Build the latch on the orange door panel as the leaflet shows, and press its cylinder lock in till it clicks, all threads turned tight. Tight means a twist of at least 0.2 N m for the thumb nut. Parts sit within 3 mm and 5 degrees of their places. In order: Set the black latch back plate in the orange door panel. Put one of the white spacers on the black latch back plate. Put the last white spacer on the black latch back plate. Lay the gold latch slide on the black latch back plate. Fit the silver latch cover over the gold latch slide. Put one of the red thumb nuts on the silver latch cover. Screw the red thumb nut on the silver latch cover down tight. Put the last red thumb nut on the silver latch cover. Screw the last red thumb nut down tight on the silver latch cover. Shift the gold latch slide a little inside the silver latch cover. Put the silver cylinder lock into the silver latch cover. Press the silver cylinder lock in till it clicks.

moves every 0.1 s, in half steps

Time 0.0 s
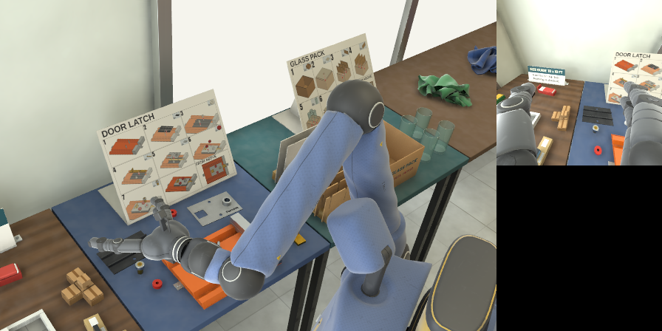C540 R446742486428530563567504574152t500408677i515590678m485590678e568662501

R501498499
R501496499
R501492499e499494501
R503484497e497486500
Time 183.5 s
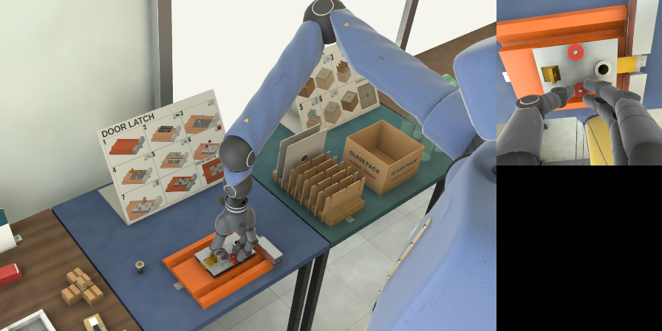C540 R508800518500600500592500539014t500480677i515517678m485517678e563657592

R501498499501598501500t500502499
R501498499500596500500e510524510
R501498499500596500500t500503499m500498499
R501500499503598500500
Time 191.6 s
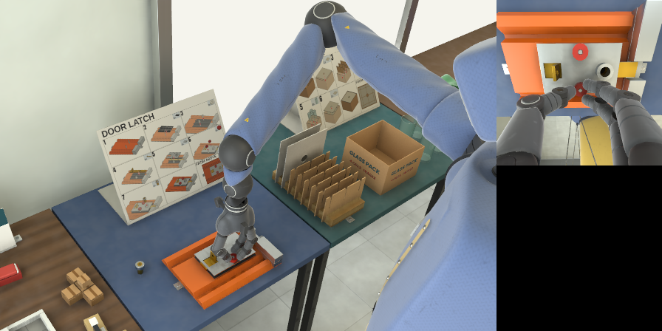C540 R508799519500600500587500549009t500483676i515515677m485515677e564660593

R501500499501598501500i500498500m500497500
R503500497500598500500i500499500m500499500e510526510
R501500499500596500500t500501500
R501502499501598501500t500499500i500501500m500501500
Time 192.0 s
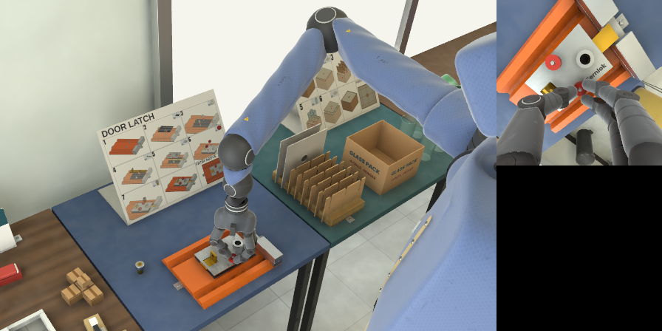C540 R508799519500600499597500476007t500485675i515515677m485514677e566665595

R500502500503598500500t500496501i500503501m500503501e510526507
R501504501501596499500t500496502
R501502499500566500500t500495502
R500498497500462500500i500503501e497496497
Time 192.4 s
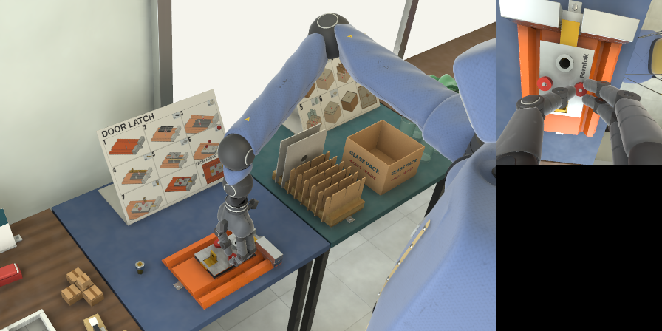C540 R509800519500600500572500431011t500483676i515516678m485516678e568670597

Rt500496502i500502501m500501500
Ri500501501
Rt500501500i500499500
hold
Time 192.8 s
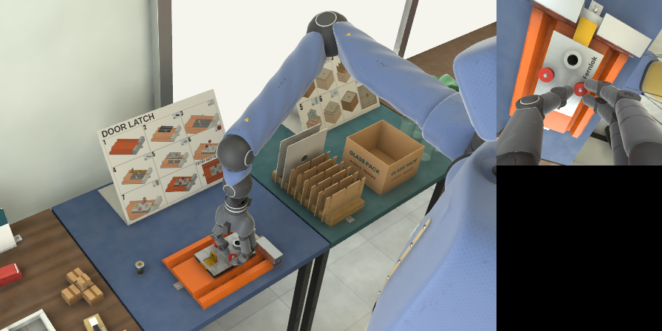C540 R508800519500600500586500449015t500480678i515518679m485517678e567668596

R501490499
R501480499t500502499
R500478497
hold
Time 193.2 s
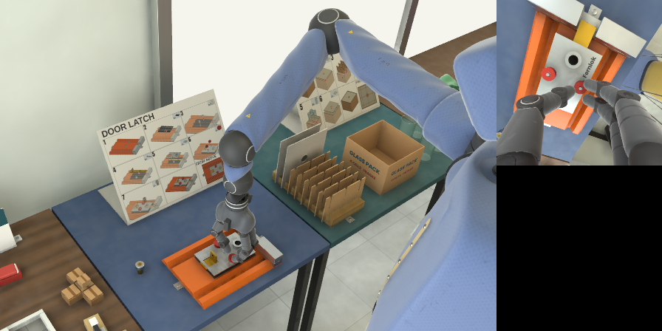C540 R508797519500600500586500449013t500482677i515517678m485517678e568666596

hold
hold
hold
R501498496500462500500t500495500i500505500m500504500e500490500
R501498496500422500500
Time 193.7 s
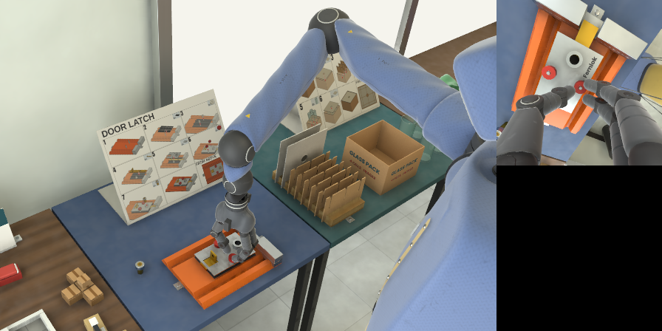C540 R508797519500600500591500459015t500481677i515518678m485518678e567665596

R499496496500406500500i500504500
R500498494500406500500m500502500e496482496
R501498496499406499500
R501496496499406499500
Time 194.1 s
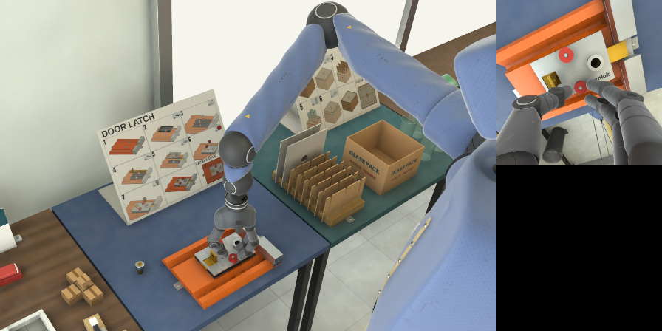C540 R508797518500600500595500530022t500477677i515522678m485521678e566660594

R501498496500406500500e496480493
R501498496500406500500
R501496496500406500500
R503494497499408499500e494478492
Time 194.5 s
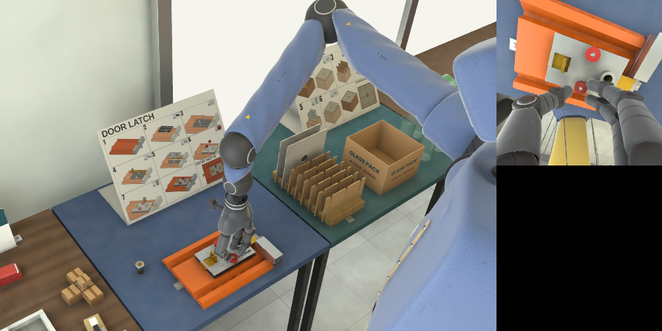C540 R508797518500600500552500585022t500477677i515522678m485522678e564656592

R504498496499406499500
R503498497500406500500
R503498497500406500500e493480490
R503498497499408499500
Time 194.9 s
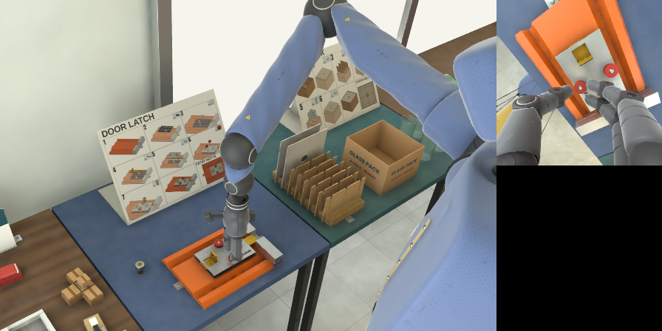C540 R509797518500600500483500599022t500477677i515522678m485522678e562651590

R501496499500424500500
R501498499500454500500
R501502499500476500500
R501508499
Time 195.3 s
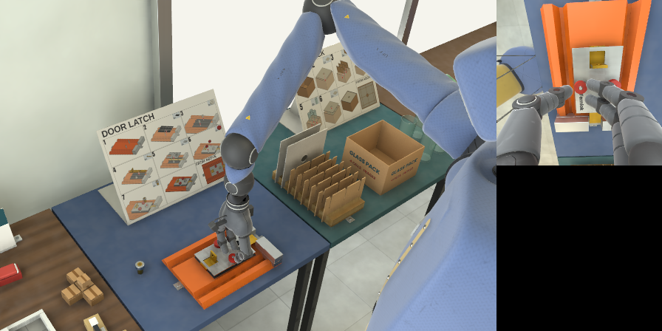C540 R509797518500600500445500584022t500477677i515522678m485522678e561648589

R500514497
R500516497
R500514497
R501506496
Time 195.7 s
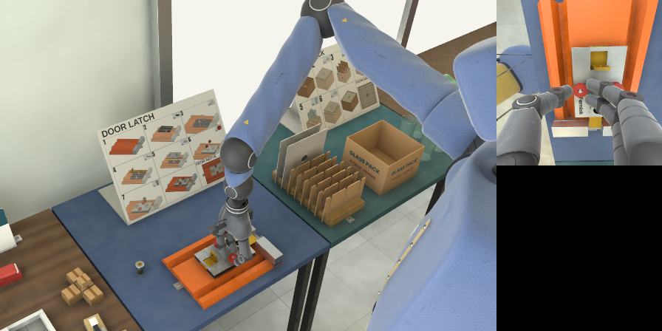C540 R509801518500600500445500584022t500477677i515522678m485522678e560651589

R503502497
hold
hold
Rt500501500i500499500m500499500
Rt500505500i500495500m500495500
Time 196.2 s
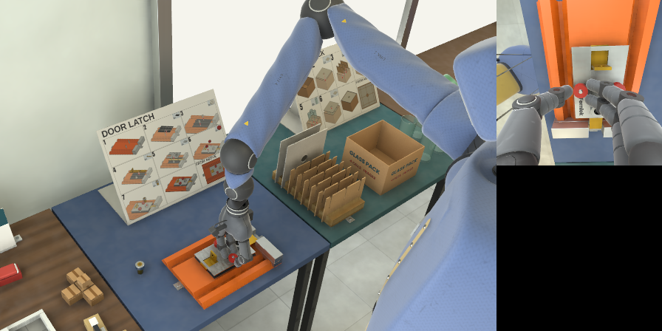C540 R509801518500600500445500584022t500477677i515522678m485522678e560652589

hold
Rt500500499i500494500m500495500
Rt500507497i500494498m500495498
Rt500520492i500485494m500486494
Rt500531485i500477489m500477490
Rt500532483i500475488m500476489
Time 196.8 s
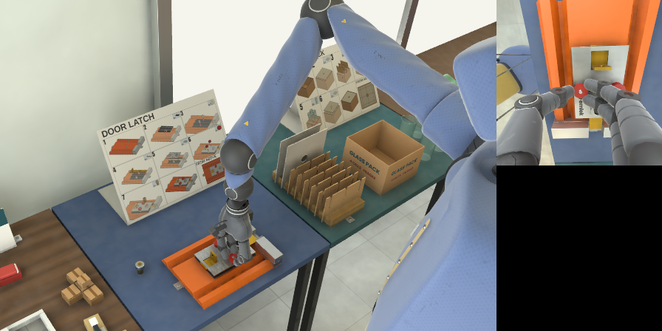C540 R509801518500600500445500584014t500481676i515518678m485517678e560652589

R500496497t500532483i500475488m500476489
Rm500476489
Rt500531484
hold
R500496497500522500500e501502501
R499496496500558500500
R497496497500580500500
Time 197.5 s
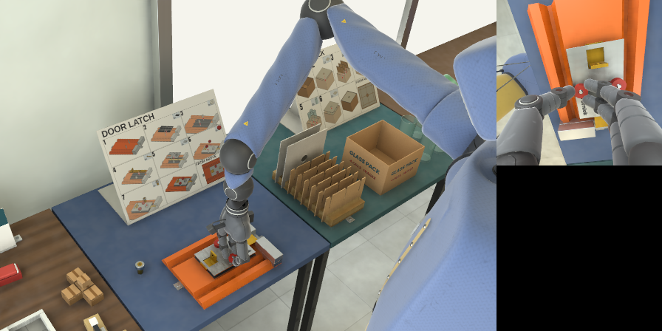C540 R509801518500600500464501593014t500481676i515517678m485517678e560653589

R497496497501586501500
R499496499501586501500e510522510
R499496499501586501500
R499496499501588501500
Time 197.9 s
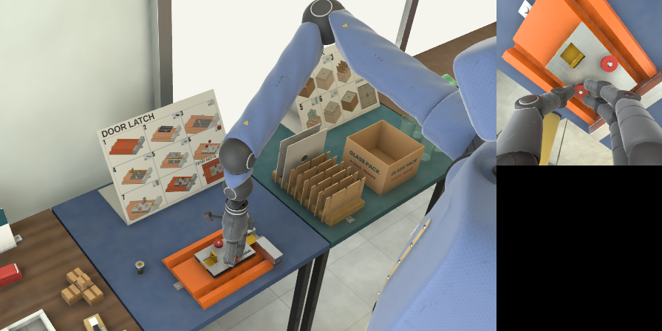C540 R509801518500600499528501596014t500481676i515517678m485517678e562658592

R499496499501588501500e509522508
R499496499500586500500
R499496499500586500500
R500496500501586501500
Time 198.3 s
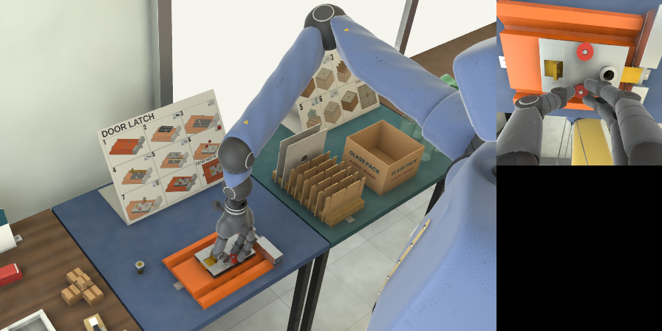C540 R508801518500600499582501557014t500481676i515517678m485517678e565663594

R500496500501586501500e510516510
R501496499501588501500
R501498499503586500500
R501496499500586500500
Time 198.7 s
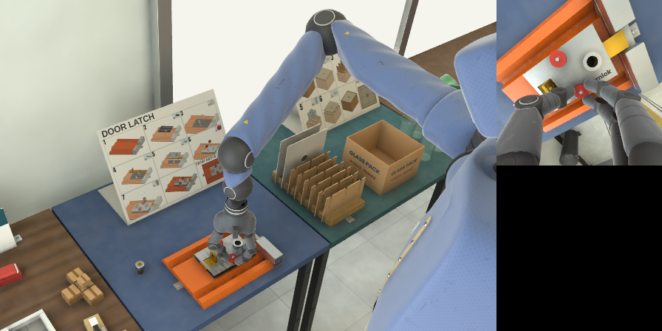C540 R508801519500600500600500495014t500481676i515517678m485517678e566667595

R501496499500586500500e511518508
R501496499500576500500
R503496497501560501500
R503496497501550501500
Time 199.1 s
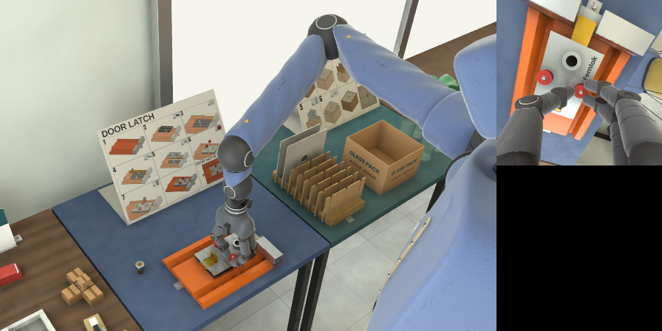C540 R508801519499600500581500442014t500481676i515517678m485517678e568671597

R503496497501546499500
R503496497501546499500e501508501
R501496496500546500500
R501496496500548500500
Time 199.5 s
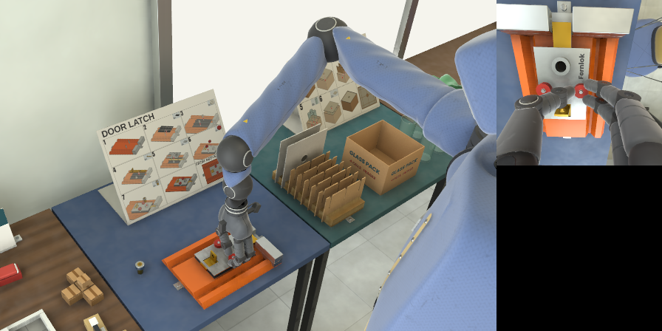C540 R508801519500600500556500417014t500481676i515517678m485517677e568673597

R503496497500548500500
R503496497501546501500e504506504
R501496496501546501500
R503496494500546500500
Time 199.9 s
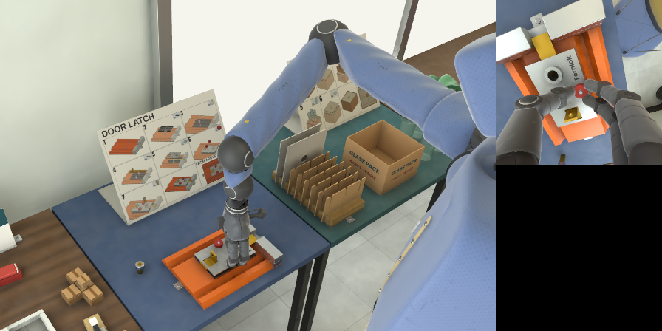C540 R509801520499600500522501403014t500481676i515517678m485517677e569675598

R501496496500546500500
R501496496500548500500
R503496494500546500500e503506503
R503496494500546500500
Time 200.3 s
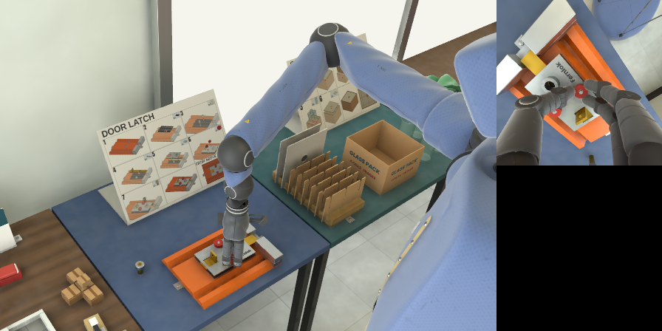C540 R509802520500600500487500401014t500481676i515517678m485517677e570677598

R503496494500546500500
R501496496500534500500
R501496496500514500500
hold
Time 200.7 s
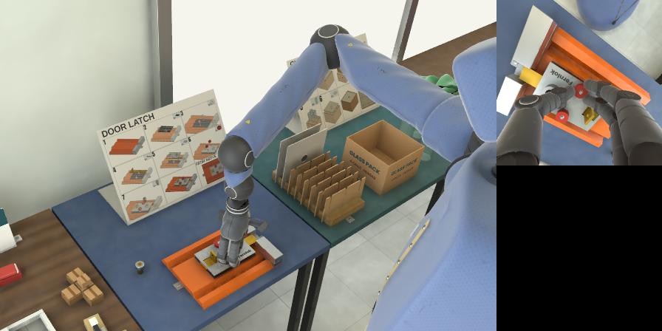C540 R509801520500600500463500407013t500481676i515517678m485517677e570678598

hold
Rt500522490i500482493m500483493
R501496496500500500500t500507497i500495498m500495498
Rt500499500i500501500m500501500
Rt500499500i500502500m500501500
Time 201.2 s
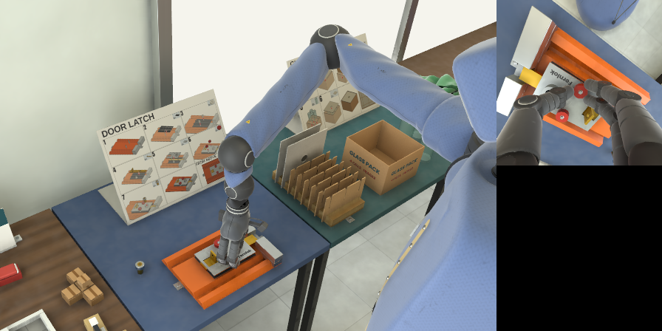C540 R509801519500600500463500407018t500478676i515519678m485519678e570678598

hold
R500492497
R500486497
R500480497
R501478499e490444493
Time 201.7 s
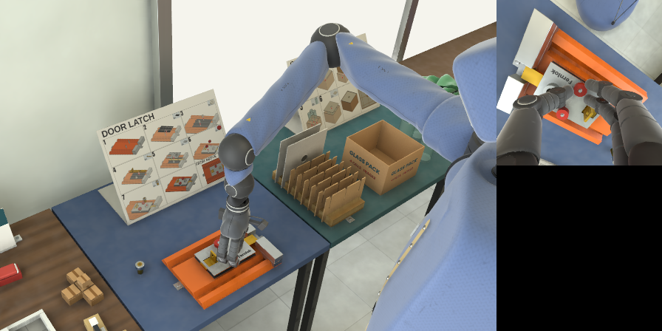C540 R509799519500600500463500407018t500479676i515519678m485519678e571677599

Ri500501500m500501500
R499494496t500499500m500502500
hold
Ri500501500
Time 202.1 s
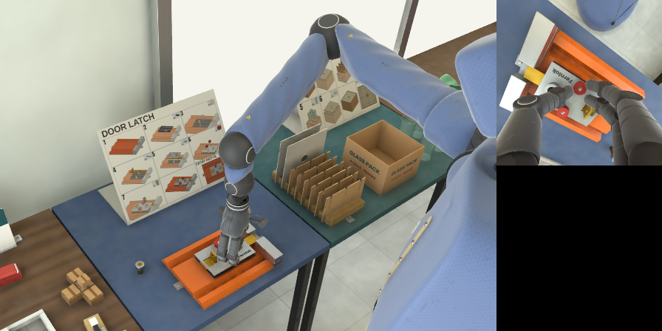C540 R509798519500600500463500407019t500478676i515520678m485520678e569670597

hold
Rt500499500i500501500m500501500
R501494496500474500500i500501500
R500492497500436500500
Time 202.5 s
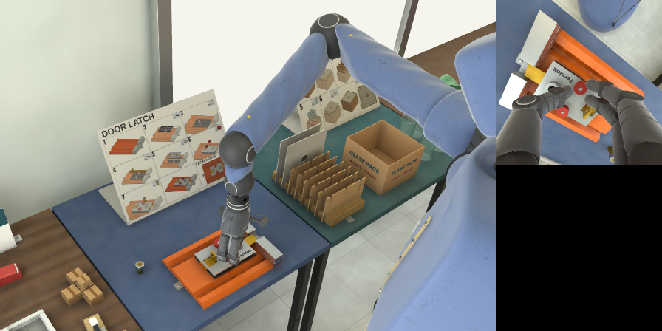C540 R509797519500600500471500404021t500477676i515521678m485521678e569670597

R499492499501412499500e496480496
R499494499500406497500e494476494
R497494497499404499500
R499496496500406500500e496482499
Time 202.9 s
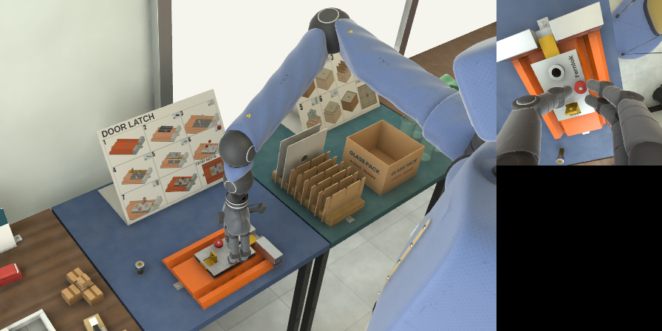C540 R509797519500600500538500408022t500477676i515521678m485522678e568665596

R499498496500404500500
R499498496500406500500e494480494
R500500497500406500500
R499496496500404500500
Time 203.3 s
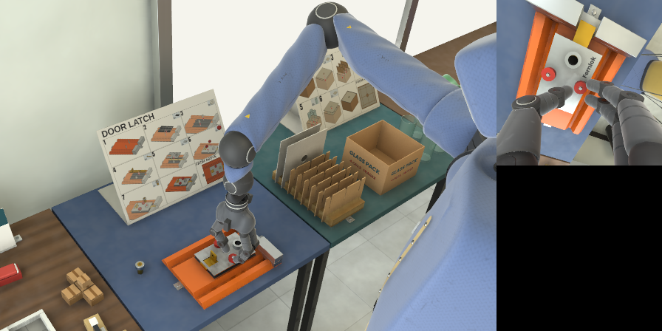C540 R508797519499600500590501457022t500477676i515521678m485522678e566661595

R500496494499404499500e494480494
R501496496499406499500
R501496496500406500500e493478493
R501500496500406500500
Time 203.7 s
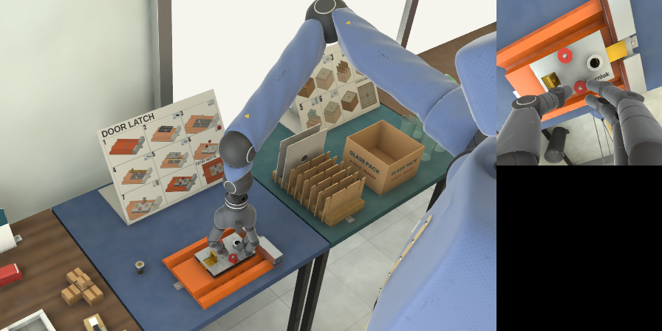C540 R508797518500600500596500528022t500477676i515521678m485522678e564656593

R500498494500406500500
R501498496499404499500e494480492
R503496497499404499500
R504496496500406500500
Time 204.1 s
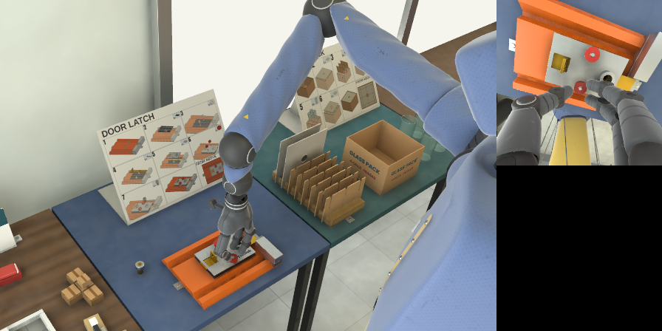C540 R508797518500600499553500585022t500477676i515521678m485522678e562651590

R503496497500406500500e493476487
R503498497499406499500
R501496496499406499500
R503496497500406500500e491476489
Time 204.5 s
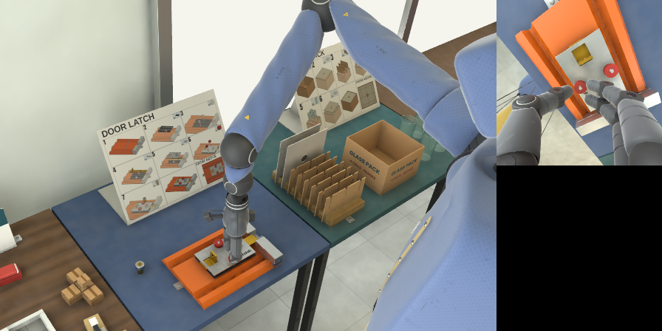C540 R509797518500600499483501599022t500477676i515521678m485522678e560646588

R501498499500424500500e497492497
R501498499500452500500e510520513
R501504499500476500500e511534517
R501508499
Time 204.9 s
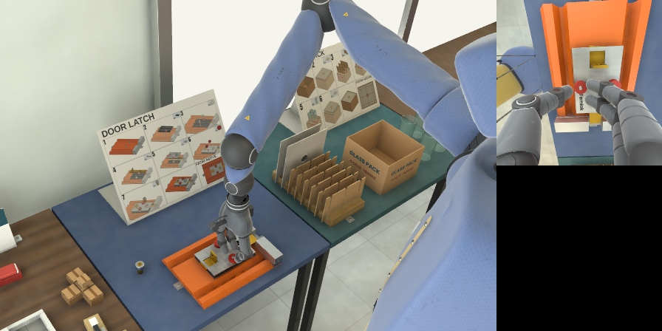C540 R509797518500600500445500584022t500477676i515521678m485522678e560647588

R501514496
R501516496
R500512497
R500506497
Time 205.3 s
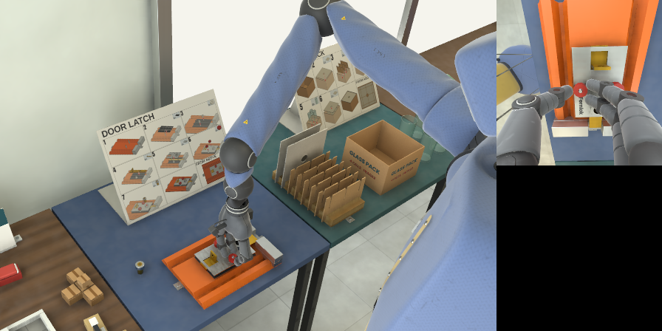C540 R509801518500600500445500584022t500477676i515521678m485522678e559650588

R501502496
hold
hold
Ri500499500
Rt500504500i500495500m500496500
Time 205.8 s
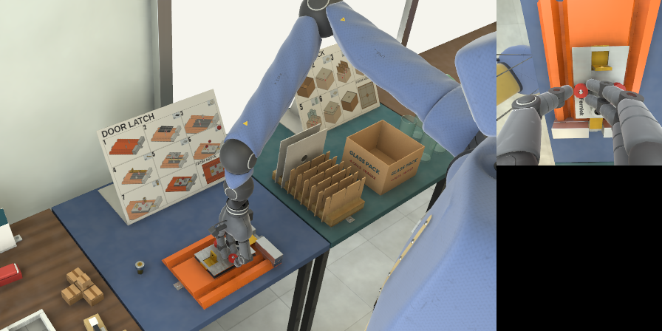C540 R509801518500600500445500584022t500477676i515521678m485522678e559650588

hold
Ri500499500m500496500
Rt500505498i500495498m500496498
Rt500518492i500485494m500486494
Rt500527487i500477490m500479491
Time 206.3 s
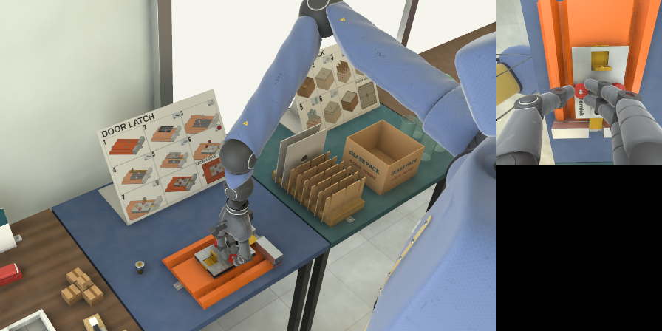C540 R509801518500600500445500584015t500481675i515518678m485518677e559650588

Rt500521491i500482493m500483494
Rt500523489i500481492m500482492
Rt500525487i500479491m500479491
Rt500528485i500476489m500477490
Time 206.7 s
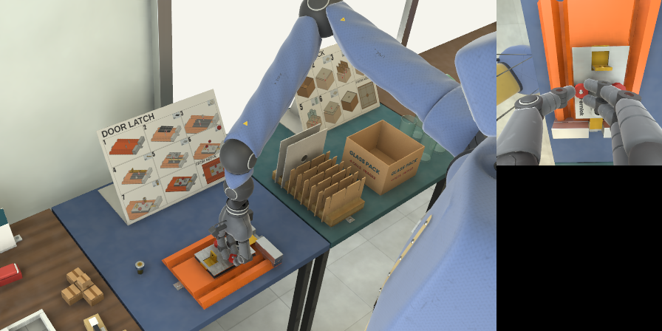C540 R509801518500600500445500584013t500482675i515517677m485518677e559650588

hold
R499498499500514500500t500528485m500476490
R499498499500534500500
R499498499501544501500
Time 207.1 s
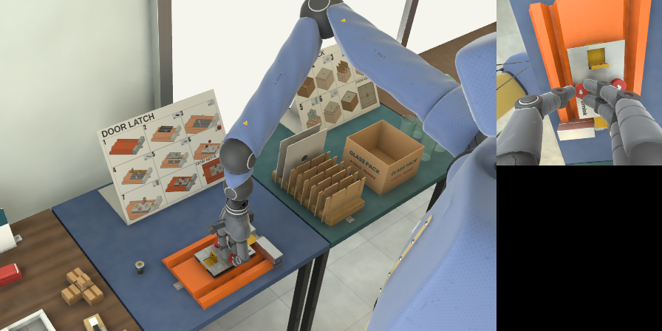C540 R509801518500600499459501591012t500482675i515516677m485517677e560652589

R499500499501548501500t500526488i500479491m500479491
R499500499500550500500t500521491i500483493m500483493
R499498499500550500500t500524489i500480492m500480492
R500500497503548500500t500527486i500478490m500477490e503512503
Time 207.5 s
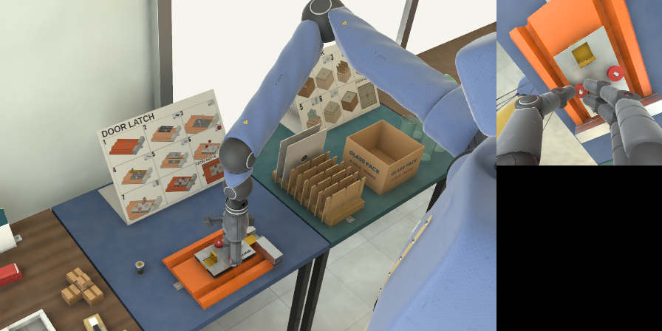C540 R509801518500600499495501600013t500482675i515516677m485518677e561655591

R500500497503548500500t500529485i500477490
R500498497501550501500m500476489
R501500499500550500500
R501498499500482500500
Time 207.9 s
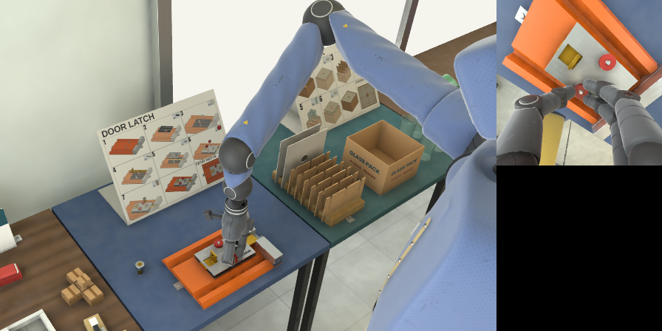C540 R509801518500600499525501597012t500482675i515516677m485518677e563658592

hold
hold
R500498497501500499500
hold
